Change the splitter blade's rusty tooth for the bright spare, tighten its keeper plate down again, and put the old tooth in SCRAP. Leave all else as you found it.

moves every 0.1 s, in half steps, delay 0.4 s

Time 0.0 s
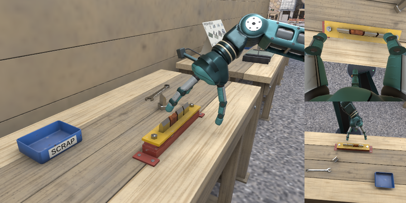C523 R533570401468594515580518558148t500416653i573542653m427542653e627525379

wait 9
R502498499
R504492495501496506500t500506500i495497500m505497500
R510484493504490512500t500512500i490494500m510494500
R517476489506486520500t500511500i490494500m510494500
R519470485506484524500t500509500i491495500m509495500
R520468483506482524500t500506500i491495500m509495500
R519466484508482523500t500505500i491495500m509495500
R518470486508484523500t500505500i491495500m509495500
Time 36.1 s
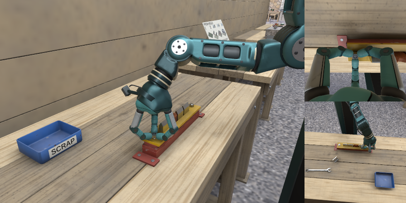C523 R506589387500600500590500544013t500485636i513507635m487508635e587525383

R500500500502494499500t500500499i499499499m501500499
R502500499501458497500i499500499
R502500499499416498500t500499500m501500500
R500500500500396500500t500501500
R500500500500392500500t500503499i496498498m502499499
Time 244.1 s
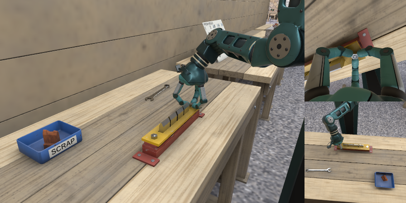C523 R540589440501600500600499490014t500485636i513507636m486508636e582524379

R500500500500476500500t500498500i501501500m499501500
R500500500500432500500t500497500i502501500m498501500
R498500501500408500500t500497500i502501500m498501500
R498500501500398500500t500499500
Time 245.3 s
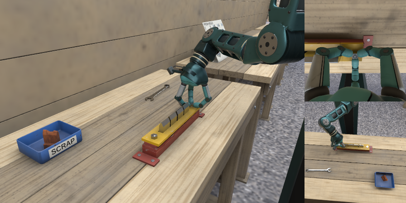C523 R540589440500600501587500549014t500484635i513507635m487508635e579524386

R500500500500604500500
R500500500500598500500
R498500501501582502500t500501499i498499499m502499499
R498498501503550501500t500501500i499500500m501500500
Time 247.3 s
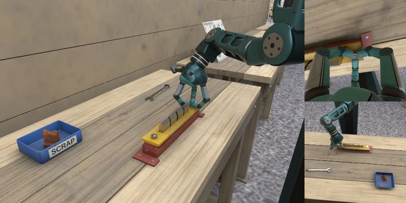C523 R540589440500600500599500515013t500485635i512507635m487508635e580524383

R498500501503536501500t500499500i501500500m499500500
R500500500500486500500
R500500500500440500500t500498500i501501500m499501500
R500502500500412500500t500498500i502501500m498501500
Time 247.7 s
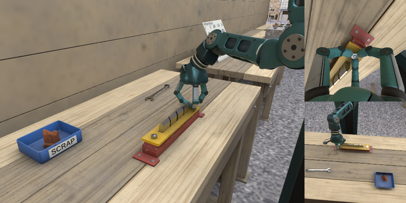C523 R540589440500600499584499446013t500485636i512507636m487508636e585523374

R498500501500398500500t500496500i504502500m497502500
R498500501500392500500t500501500i499499500m501499500
R498500501500392500500t500504499i495497498m505497498
R500500500498410501500t500507497i492495496m508496496
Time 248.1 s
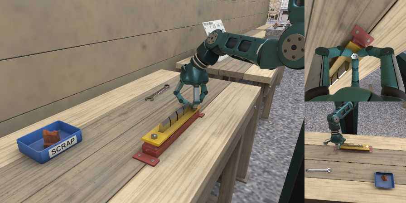C523 R540589440500600500593500463017t500483636i514508636m485509636e585523373

R500498500498448501500i493496496
R500498500500500500500t500504498m505497497
R500498500499556498500
R500498500500592500500
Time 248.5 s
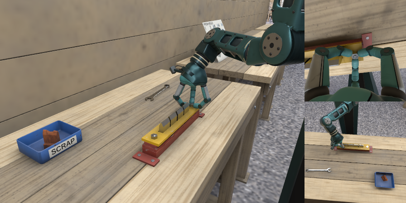C523 R540589440500600501592500538015t500484635i513508635m486508635e580524383

R500500500500606500500i495497497
R500500500500606500500i496498497
R500500500500600500500t500502499i496498498m504498498
R500498500501588502500t500501499i497499498m502499498
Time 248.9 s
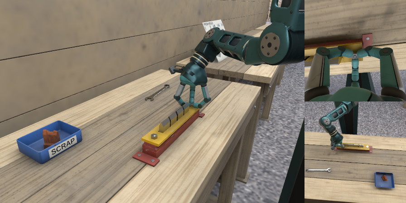C523 R540589440500600500597500526013t500485635i512507635m487508635e580524384

R498498501501556502500t500501500i499499500m501500500
R498500501503518501500t500499500i501500500m499500500
R500500500500466500500
R500500500499426498500t500498499i502501499m499501499
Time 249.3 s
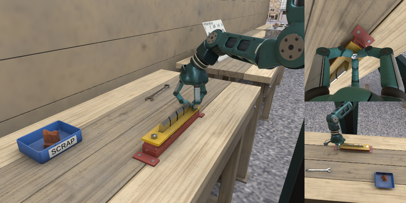C523 R540589440500600499588500453013t500485635i512507635m487508635e584523374

R498500501500404500500t500497500m498501500
R498500501500396500500t500499501i500500501m499501501
R500500500500394500500t500502501i497499500m502499500
R500500500500394500500t500505499i494497498m505497498
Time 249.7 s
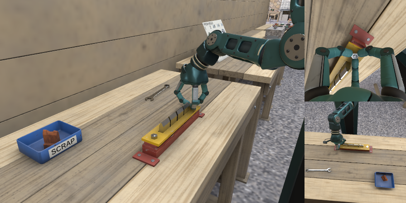C523 R540589440500600500589500454016t500484636i513508636m486508636e586523373

R500500500498424501500t500506497i493496496m507496496
R500500500498462501500
R500500500500488500500t500503498m505497497
Rt500502500i497498499m503498499
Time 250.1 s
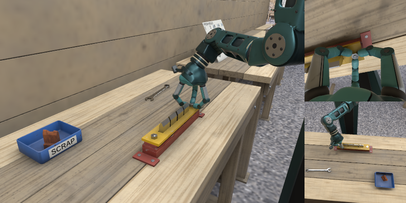C523 R540589440500600501596500528017t500483636i514508636m485509636e581524382

Ri498499499m502499499
Rt500501499
R500500500500502500500t500501499i499499499m501499499
R500500500500536500500
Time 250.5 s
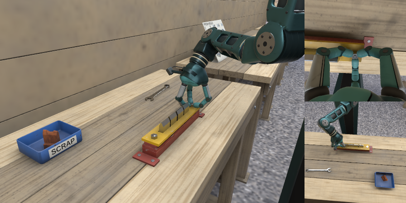C523 R540589440499600500585500552013t500485635i512507635m487508635e578524388

R500500500500578500500
R500500500500602500500
R500500500500606500500
R500500500500602500500i498499499m502499499
R499500498500598500500t500502499m503498499
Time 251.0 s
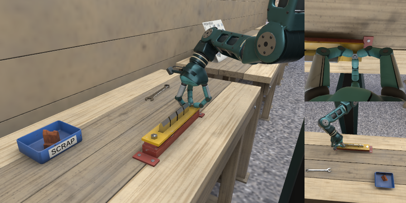C523 R540589440500600500590500544014t500485636i512507636m486508636e579524386

R499500498501576502500t500501499i499499499m501499499
R498500501501542502500t500499500i499500500m499500500
R500500500500498500500i501500500
R500500500500448500500t500498500i502501500m498501500
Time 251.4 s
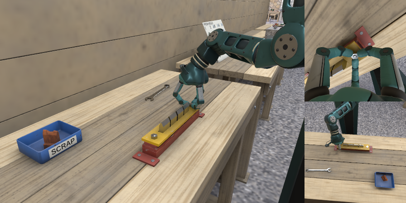C523 R540589440500600500596500471014t500485636i513507636m486508636e584523375

R499500498500416500500t500498500i502501500m498501500
R498500501500400500500t500497500i503502500m497502500
R499500503500394500500t500500501i500500501m500500501
R499500503501392502500t500503499i497498498m503498499
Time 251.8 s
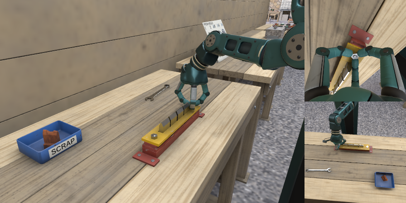C523 R540589440500600500581500442016t500484636i513507636m485508636e586523373

R498500501501404502500t500506498i494496497m506497497
R500500500500440500500t500506497i493496496m507496496
R500500500499486498500
R500498500499544498500i495497497
